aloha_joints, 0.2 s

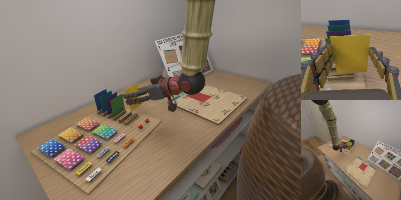R joints 6 21 72 84 -11 -62 -2, 649 -15 130, 90 7 -42, 10 -99 4, 76. Torso joints 412. Base. Camera 118 435 489, 61 -62 -49, -73 -68 -5
[0.100, 0.364, 1.262, 1.458, -0.188, -1.085, -0.035, 0.57, 0.412, 0.000, 0.000, 0.000]

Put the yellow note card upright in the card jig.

[0.120, 0.285, 1.231, 1.559, -0.103, -0.930, -0.093, 0.55, 0.412, 0.000, 0.000, 0.000]
